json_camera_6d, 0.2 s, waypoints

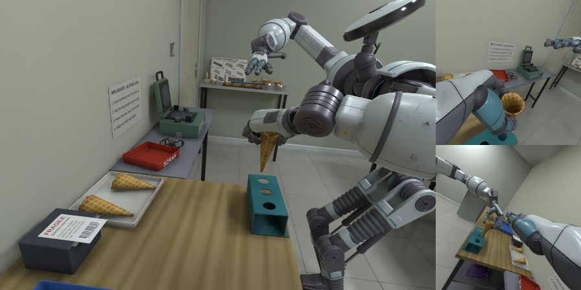R 146 -222 1011, -19 98 0, -25 -5 -97, 35, tips 72 128 92, 38 177 119, 6 190 126. L 151 -20 770, 18 43 88, 92 24 -31, 43, tips 22 -25 153, 30 -90 155, 6 -87 154. Base. Camera 494, 7 -92 -39
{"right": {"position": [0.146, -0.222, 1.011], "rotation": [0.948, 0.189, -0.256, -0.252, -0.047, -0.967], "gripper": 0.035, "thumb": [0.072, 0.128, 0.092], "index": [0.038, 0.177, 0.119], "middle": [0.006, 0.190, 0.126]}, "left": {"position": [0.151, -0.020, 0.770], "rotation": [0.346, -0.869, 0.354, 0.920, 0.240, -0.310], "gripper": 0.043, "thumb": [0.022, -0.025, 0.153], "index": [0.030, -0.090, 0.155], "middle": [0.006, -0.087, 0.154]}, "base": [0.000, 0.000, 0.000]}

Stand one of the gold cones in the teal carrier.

{"right": {"position": [0.146, -0.222, 1.011], "rotation": [0.948, 0.189, -0.257, -0.253, -0.046, -0.966], "gripper": 0.036, "thumb": [0.073, 0.128, 0.092], "index": [0.038, 0.177, 0.119], "middle": [0.006, 0.190, 0.126]}, "left": {"position": [0.156, -0.015, 0.774], "rotation": [0.308, -0.890, 0.336, 0.932, 0.211, -0.296], "gripper": 0.028, "thumb": [0.022, -0.029, 0.152], "index": [0.030, -0.086, 0.154], "middle": [0.006, -0.087, 0.154]}, "base": [0.000, 0.000, 0.000]}
